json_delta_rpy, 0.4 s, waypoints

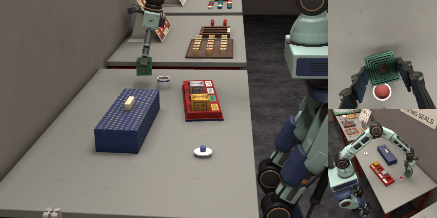R 616 -177 114, 20 2 -98, 13 -99 1, 57. Base. Camera 281 1691 614, 13 -93 -35, -99 -13 -3

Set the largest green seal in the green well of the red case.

{"arm": {"position": {"x": -102.7, "y": 102.9, "z": 27.6}, "rotation": {"roll": 0.3, "pitch": 0.2, "yaw": 0.1}, "grip": 0.35}, "base": {"forward": 0.2, "left": -0.2, "turn_left": 0.0}}
